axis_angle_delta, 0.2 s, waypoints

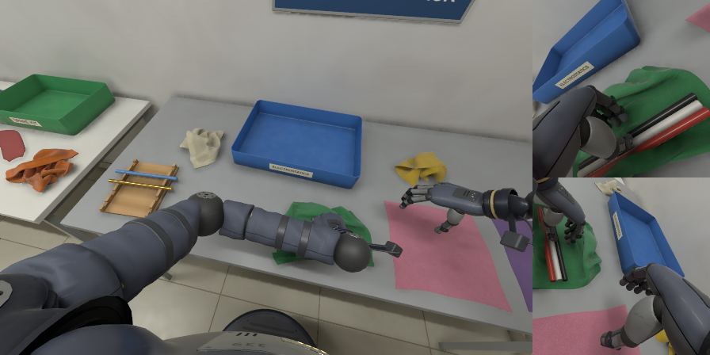R 457 -343 133, 5 6 -100, 60 80 8, 80, tips 15 0 124, 21 94 125, 4 94 125, -12 95 121, -28 95 107. L 406 -125 28, 3 1 -100, -99 -12 -3, 19, tips 14 -31 124, 21 -65 125, 4 -65 126, -13 -65 121, -28 -67 110. Base. Head 10 52. Camera 123 13 641, 61 11 -79, 17 -98 0

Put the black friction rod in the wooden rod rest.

right position: 0.1 0.0 0.0; rotation: 0.41 0.91 0.00 0.1; gripper: 8.0; thumb: 0.0 0.0 0.0; index: 0.0 0.0 0.0; middle: 0.0 0.0 0.0; ring: 0.0 0.0 0.0
left position: 0.2 0.0 -0.6; rotation: 0.96 0.03 0.28 0.2; gripper: 2.1; thumb: 0.1 0.3 0.0; index: 0.0 0.0 0.0; middle: 0.0 0.0 0.0; ring: 0.0 0.0 0.0; little: 0.0 0.0 0.0
base: 0.0 0.0 0.0
head: 0.1 0.0
